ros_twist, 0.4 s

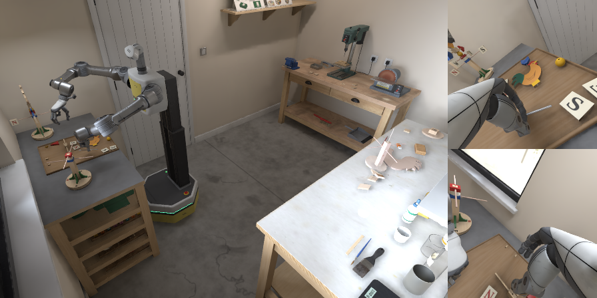R 627 -196 1121, 1 8 -100, 97 25 3, 53, tips 13 16 134, 26 86 135, 7 86 135, -11 44 71. L 554 -51 914, 0 0 -100, 1 100 0, 0, tips 19 -44 122, 21 -57 124, 7 -47 72, -11 -44 64. Base. Camera 750 1804 2081, -50 -63 -59, -78 62 0

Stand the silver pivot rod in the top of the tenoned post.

right_twist: {linear: {x: 0.000, y: 0.000, z: 0.000}, angular: {x: 0.00, y: 0.00, z: 0.00}}
right_gripper: {position: 0.053}
right_thumb: {thumb_x: 0.000, thumb_y: 0.000, thumb_z: 0.000}
right_index: {index_x: 0.000, index_y: 0.000, index_z: 0.000}
right_middle: {middle_x: 0.000, middle_y: 0.000, middle_z: 0.000}
right_ring: {ring_x: 0.000, ring_y: 0.000, ring_z: 0.000}
left_twist: {linear: {x: -0.003, y: 0.000, z: 0.003}, angular: {x: 0.00, y: 0.00, z: 0.00}}
left_gripper: {position: 0.001}
left_thumb: {thumb_x: 0.000, thumb_y: 0.000, thumb_z: 0.000}
left_index: {index_x: 0.000, index_y: 0.000, index_z: 0.000}
left_middle: {middle_x: 0.000, middle_y: -0.003, middle_z: -0.010}
left_ring: {ring_x: 0.000, ring_y: -0.002, ring_z: -0.006}
cmd_vel: {linear: {x: 0.000, y: 0.000}, angular: {z: 0.000}}
